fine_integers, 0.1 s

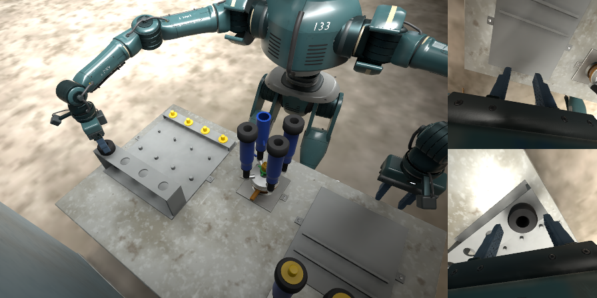R 568 -488 886, -1 0 -100, -50 -86 1, 74. L 416 367 950, 1 0 -100, -4 -100 0, 40. Base. Camera 868 186 1537, -54 -34 -77, -48 88 -5
56829,-48832,88576,30277,-8179,-196,7352,41597,36674,94982,-31407,557,-187,3992,0,0,0

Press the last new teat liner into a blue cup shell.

56829,-48832,86876,30277,-8179,-196,6452,41608,36668,94977,-31407,557,-185,3992,-6,1,-2
